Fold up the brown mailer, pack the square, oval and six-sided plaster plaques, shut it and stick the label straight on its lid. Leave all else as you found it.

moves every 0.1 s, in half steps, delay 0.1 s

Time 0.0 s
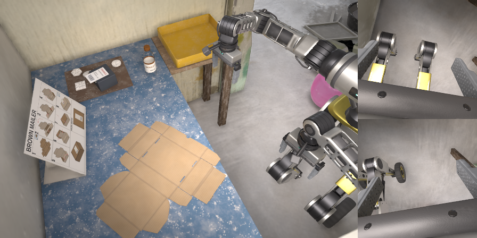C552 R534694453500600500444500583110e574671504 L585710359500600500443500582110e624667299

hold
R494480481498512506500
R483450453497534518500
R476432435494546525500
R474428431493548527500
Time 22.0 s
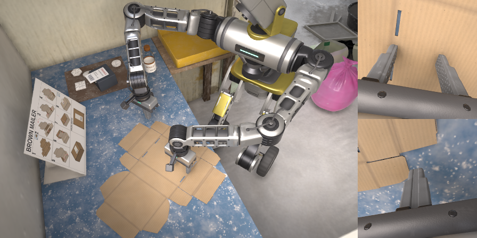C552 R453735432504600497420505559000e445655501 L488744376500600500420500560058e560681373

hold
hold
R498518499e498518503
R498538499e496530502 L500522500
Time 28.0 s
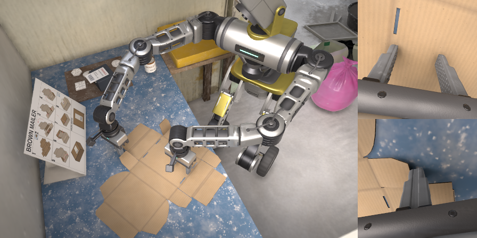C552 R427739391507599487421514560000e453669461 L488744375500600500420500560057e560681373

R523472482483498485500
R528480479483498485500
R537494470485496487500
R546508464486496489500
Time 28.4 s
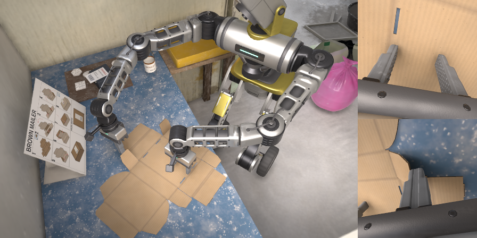C552 R430733388516596475423528557000e450667466 L488744375500600500420500560057e560681373

R553518462489496494500
R539508467492500501500
R533502472493500502500
R531508475493500502500
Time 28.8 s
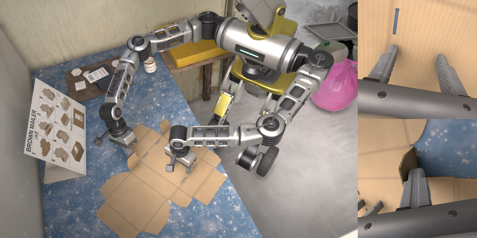C552 R441734380518593468422534553000e451668466 L488744375500600500420500560057e560681373

R529518477496500502500e504500491
R525526479e509504482
R521528481e510506480
R515530486e508512486
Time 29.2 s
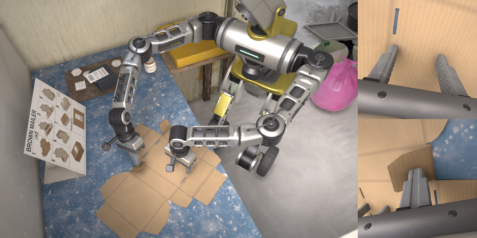C552 R447738376517592466422534552000e452669463 L488744375500600500420500560057e560681373

R510526490
R506514495503500500500
R505472504514502505500
R508438516523502512500
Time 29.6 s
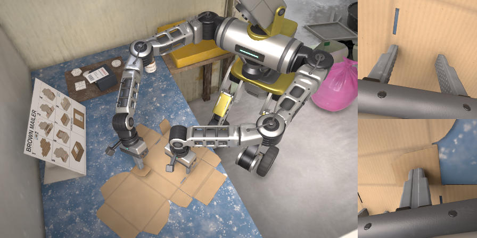C552 R449741375517593468422532554000e453671461 L488744375500600500420500560057e560681373

R524444542531502515500
R539472568534502515500e499442512
R537494584532502514500e495450524
R522504591528502513500
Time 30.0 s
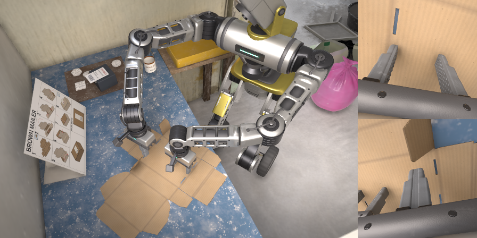C552 R455731386505599489420510559000e453659461 L488744375500600500420500560057e560681373

R487510585517502507500
R451512573506502499500
R433514565499500494500
R426514560e481508560
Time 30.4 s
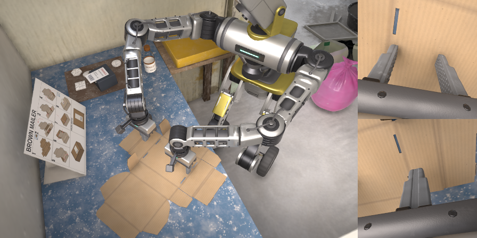C552 R450732404501600499421502561000e450655471 L488744375500600500420500560057e560681373

R424514556500500497500e486506552
R425516554498500496500e489510549
R433526550e491518543
R444536543
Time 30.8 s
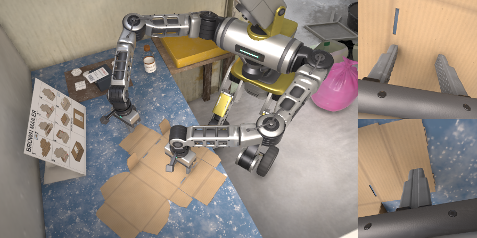C552 R434735416504600497421505561000e446657483 L488744375500600500420500560057e560681373

R465544524500500500500
R484546508
R494530501
R498512499
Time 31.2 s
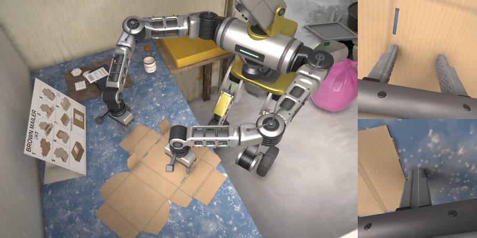C552 R428744421504600497421505561000e445662487 L488744375500600500420500560057e560681373

hold
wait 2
R506504492
R511504486
R512504487500498497500
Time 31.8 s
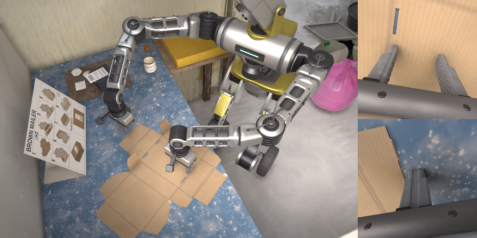C552 R428744421504600497421505561000e445662486 L488744375500600500420500560057e560681373

R510504490
R506498492493500490500
R505492494485500479500
R505486494477500471500
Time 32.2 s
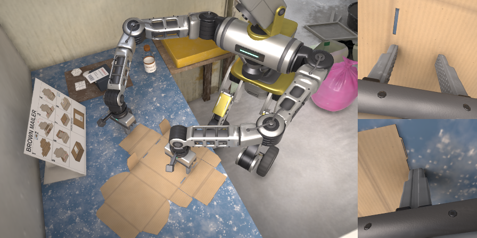C552 R430744419509599493421511560000e445664487 L488744375500600500420500560057e560681373

R509480492471500461500 L499522504
R514478488466500455500e497524525
R517476483463500453500
R523478479464500454500
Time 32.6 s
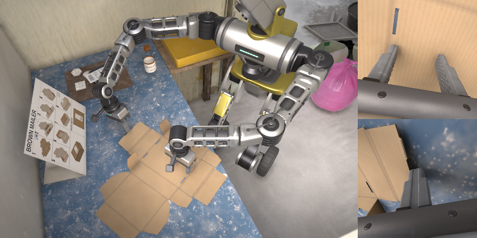C552 R431740418532592476427540556000e444667493 L488744375500600500420500560058e560681373

R528482476468498459500
R533492472477498468500
R537506470484500478500
R535526473
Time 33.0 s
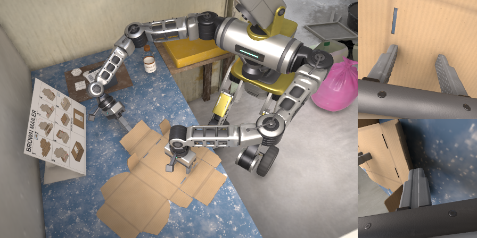C552 R435735415556571457443570543000e445674494 L488744375500600500420500560057e560681373

R525532479
R513498485504500505500
R521470481509498512500
R534454471515498521500
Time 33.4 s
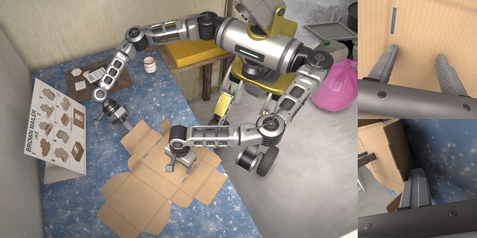C552 R440737411556570457444571543000e445674493 L488744375500600500420500560057e560681373

R542452466521500528500
R550458460525500531500
R555472456523500529500
R557488453520500527500
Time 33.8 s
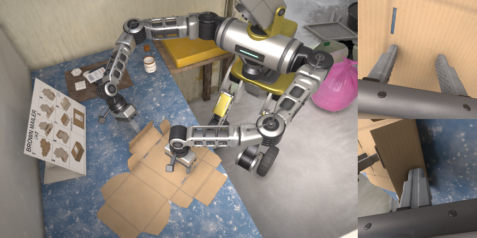C552 R448728405543584468433554551000e444666490 L488744375500600500420500560057e560681373

R557504453518500523500
R555522456516500519500
R547526460511502516500
R527486477508502509500
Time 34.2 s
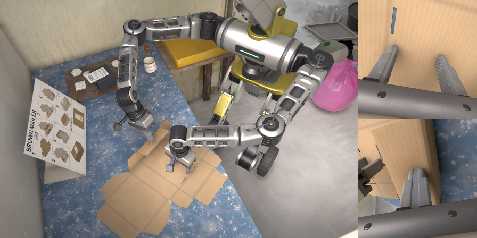C552 R461726395527594479425534556000e447660477 L488744375500600500420500560057e560681373

R506436492
R498404496500500500500e505454506
R496408495e506456505
R500456473
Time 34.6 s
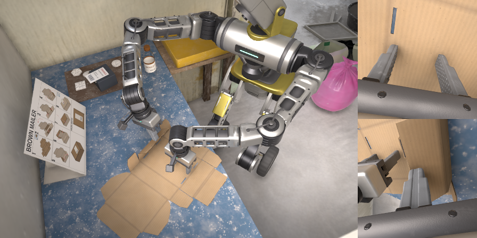C552 R465715393523596482424529558000e449653474 L488744375500600500420500560057e560681373

R503508452502500501500 L500516503500500500487
R506540455509500512500 L502488494
R507550468516500522500 L507458478500500503475
R508552476520500527500 L514452448499500504500
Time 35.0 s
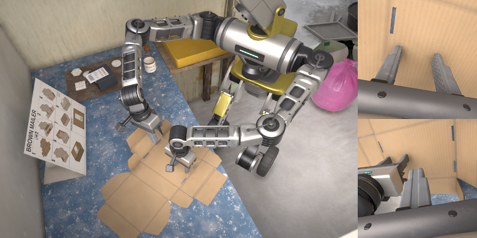C552 R465713385520597485423525559000e452652465 L488743375500600500420500560044e560680373

R507554480518500526515 L520472425499500504488
R506558485513500519500e531510451 L523492415500502503500
R506558489509500512522e524516463 L525496412500502503489
R502558494504500505500 L524498413499500504500
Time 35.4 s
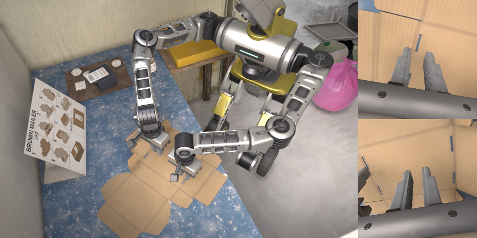C552 R467725381503600498420503560015e460654452 L492736360497600500420498560020e565677368

R498560499500500503520 L524500413499500504492
R490554507 L521512424
R481546513498500499512 L516526437499500502500
R470536520 L509540464499500502500
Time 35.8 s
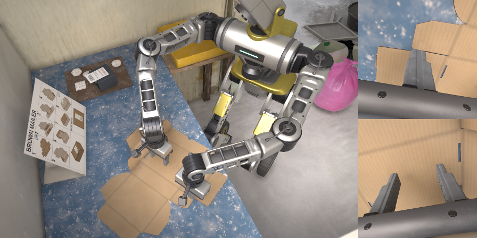C552 R466738381500600500420500560065e461661449 L498738340494600500420495560000e568677366

R469528525500500500500 L505542484
R480526517 L501528496
R492528507 L500510500
R499522502
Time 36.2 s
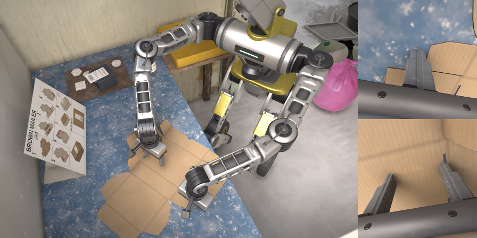C552 R461744385500600500420500560066e458663452 L499744336494600500420495560000e567680367

hold
hold
L494504501
L492504504
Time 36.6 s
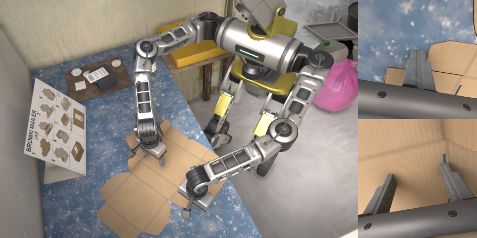C552 R461744385500600500420500560066e458664452 L499744337493600499420495560000e567680367

L488504506
L488504506
L492498504503500502500
L492488504507502508500
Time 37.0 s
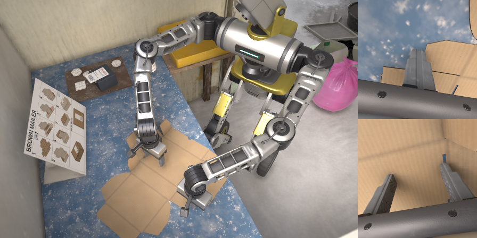C552 R461744385500600500420500561066e458664452 L498744337494600499420495560000e565680368

L491480506506502512500
L490476507507502515500
L486472509508502516500
L481470513510502517500
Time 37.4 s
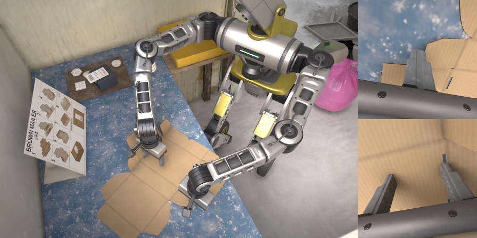C552 R461744385500600500420500561066e458664452 L497739338485599503422486560000e570679365

L474472518510502520500
R499524502 L469478522509502522500
Re504502495 L460494530509502519500
L453508537507504518500
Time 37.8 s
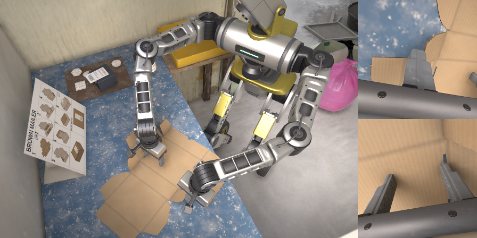C552 R461744385500600500421500561066e458663452 L492732341471595509425471559000e575679363

L451516543503504512500
L460504528497500508500
L463502527494500505500
L465508524495500504500
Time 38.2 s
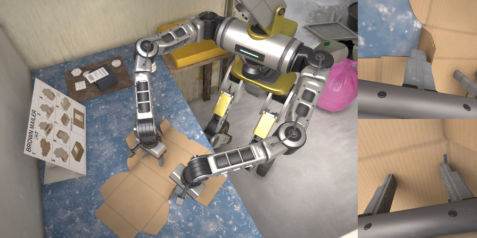C552 R461744385500600500421500561066e459663452 L484734348464593510428466561000e572681364

L467518521498500503500
L471526519
L477530515
L483530510
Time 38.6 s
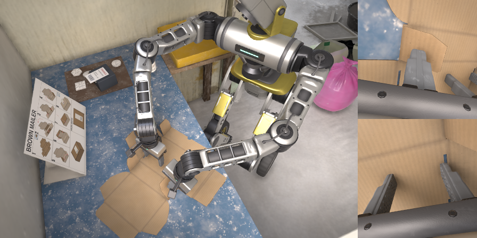C552 R461744385500600500421500561066e459663452 L477738354463592508429466562000e566683368

L488526506
L495514504501500496500
L505470506497498480500
L518432516493498462500
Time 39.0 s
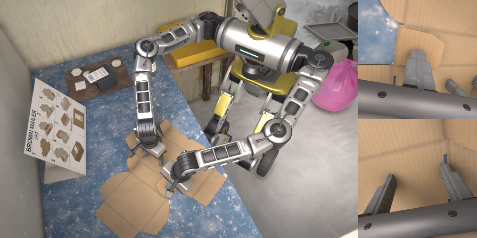C552 R461744385500600500421500561066e459663452 L476741355466594507427469561000e564683370

L542434538492496454500
L566462556492496454500
L584488552495498469500
L592504540499498487500
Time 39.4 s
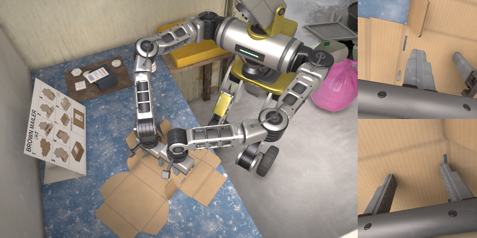C552 R461744385500600500421500561066e459663452 L486729364496600500421496561000e559673372

L599516528
L601520522503500500500
L603522519504500501500
L603522519506500502500e600524469
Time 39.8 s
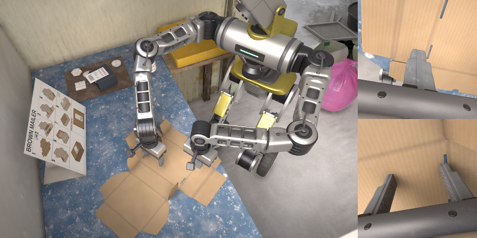C552 R461744385500600500421500561066e459663452 L508731370498600501420498561000e578675361

L593530519e595524478
L583538516503500502500
L554548510
L525552503
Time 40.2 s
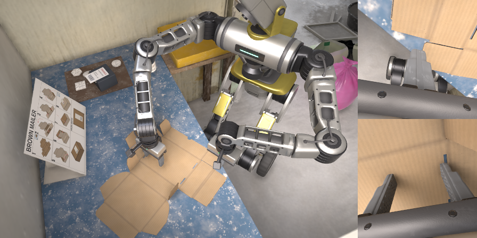C552 R461744385500600500421500561066e459663452 L528740374495600503420495560000e600680356

L506536502
hold
L498504499
hold
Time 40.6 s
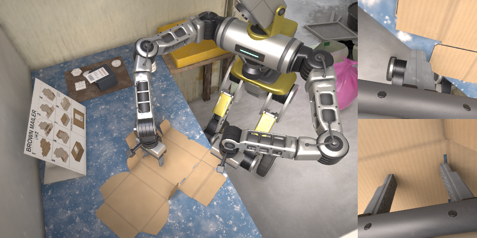C552 R461744385500600500421500561066e459663452 L529744375496600503420495560000e601682356

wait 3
L497504498
hold
hold
L488504499500502500500
L480504503
L481506506
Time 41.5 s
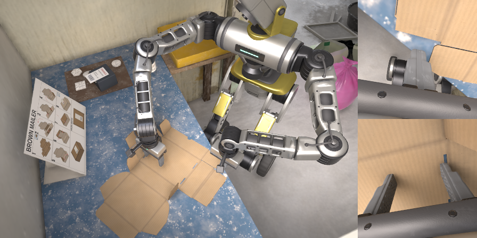C552 R461744385500600500421500561066e459663452 L528744375496600503421495561000e600682356

L486504505
L489498504504502505500
L492490504507502508500
L492480504507500510500
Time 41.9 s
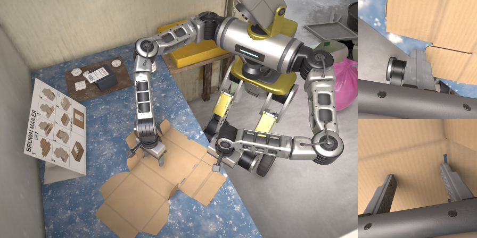C552 R461744385500600500421500561066e459663452 L526744376496600503421494561000e598683356

L489474504509500512500
L485470507512500514500
L482468511513500517500
L477472515511500518500
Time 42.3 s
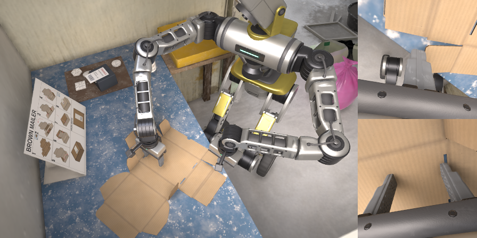C552 R461744385500600499420500560066e459663452 L525739376488599510422485561000e602682356

L470480520513500517500
L460494528513500517500
L451506533511500516500
L449512535507500510500
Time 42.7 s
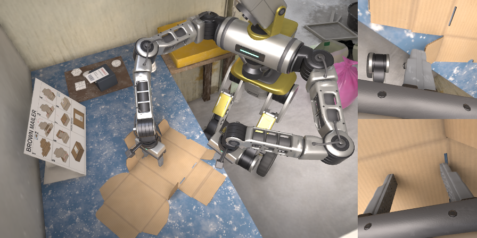C552 R460744384499600499420500560065e458663452 L520733381476595518425470558000e602683356

L451514533
L461506526
L468508523
L472514521
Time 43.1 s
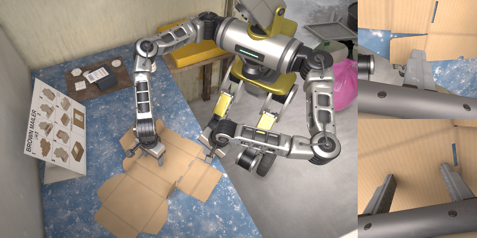C552 R460744384499600499420500560067e458663452 L510735388473594521426466558000e593685358

L473522520
L477526515
L482528511
L490524507
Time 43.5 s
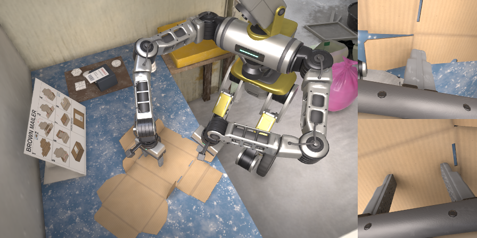C552 R460744384499600499420500560067e458663452 L505739392473594521426466558000e589687359

L493512502
L492472494493500490500
L490434483485500479500
L475442457482500477500
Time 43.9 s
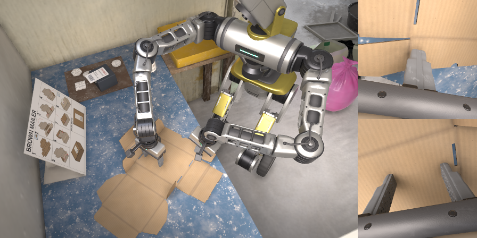C552 R460744384499600499420500560067e458663452 L504739392476595519425470558000e585686360

L459472430481500476500
L457494416482500474500
L470502413482500477500
L507508416
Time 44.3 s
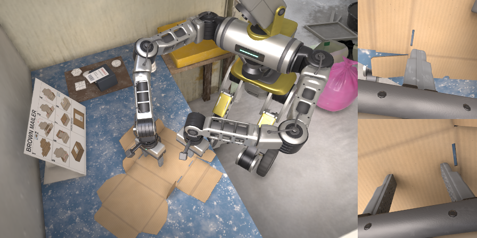C552 R460744384499600499420500560067e459663452 L496731377496600504421495561000e568675366

L543512422
L565514429500500503500
L572514436503500502500
L575514439503500502500
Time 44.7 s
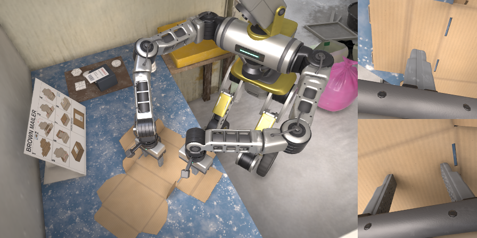C552 R460744384499600499420500560067e458663452 L503732363499600501421498561000e576675361

L573516442503500502500
L566524447
L555534456502500501500
L535544473
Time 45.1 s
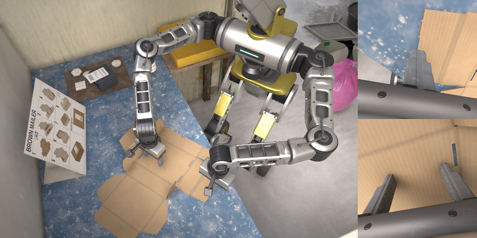C552 R460744384499600499420500560067e458663452 L519736350497600503421496561000e593677356

L514548488
L502532497
L498512499
hold
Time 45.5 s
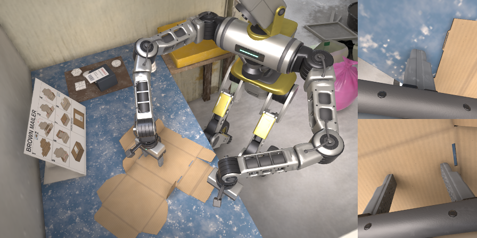C552 R460744384499600499420500560067e458663452 L524744346496600503421495561000e597680356

hold
R508526503 L510482530509498514500
R508528503 L522464561520496527500
L521472580523494532500
L511492590525494533500
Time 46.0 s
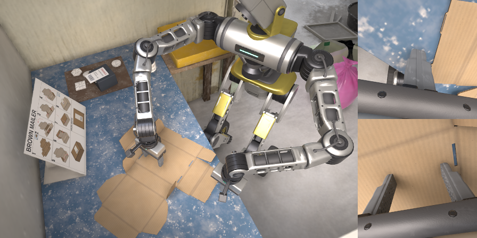C552 R460744384499600499420500560067e459663452 L527740353486599510421483559000e606681355

L501506593525494531500
L492512586523494527500
L479518569513496517500
L469522549
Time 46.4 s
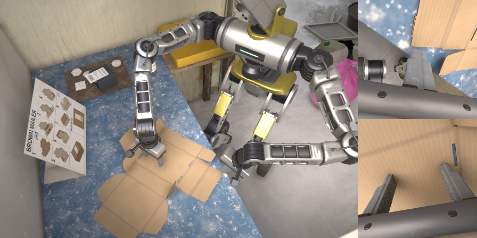C552 R460744384499600499420500560067e459663452 L527740373463590525426456550000e619686357

L465516534
L469506522
L479492512
L486482505
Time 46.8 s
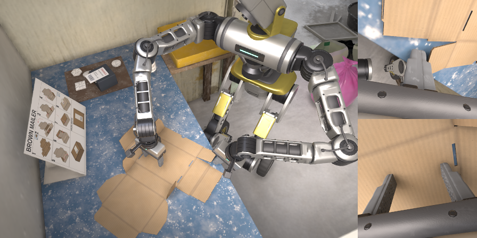C552 R460744384499600499420500560067e459663452 L521743381461588526427453549000e614689358

L485476507
L483478510500502497500
L482478511496500492500e465482494
L476478512494500488500e453474493
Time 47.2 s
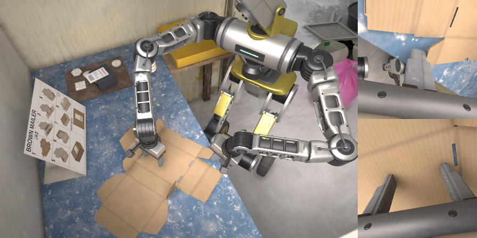C552 R460744384499600499420500560067e459663452 L518738383462589525426454550000e610688357

L471486516492500487500e442480497
L467496518491500486500
L462498522
L461500523
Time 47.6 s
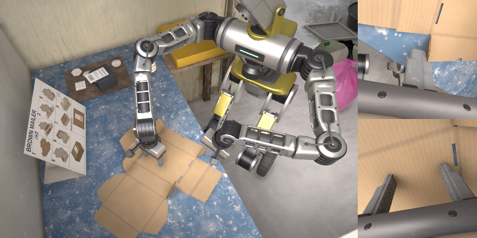C552 R460744384499600499420500560067e458663452 L512735387470593520422464552000e598683356

L463504523
L466510519
L469518519
L470524517
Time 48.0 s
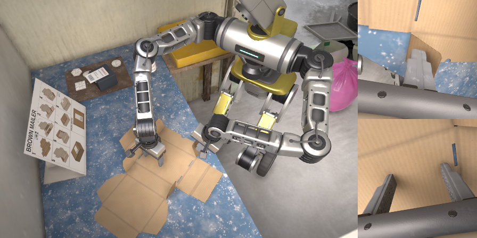C552 R460744384499600499420500560067e459663452 L505735392471594519422466552000e589684358

L475528514
L480528510
L487524508
L492512504500500497500
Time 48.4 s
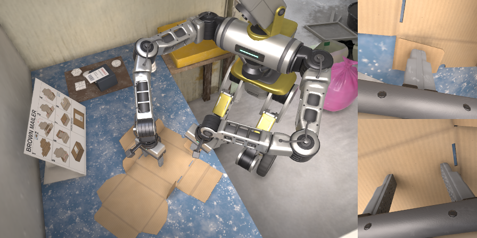C552 R460744384499600499420500560067e459663452 L499740395471594519422466552000e583687361

L494472495493500490500
L491436481487500481500
L477442453483500475500
L463472428483500473500
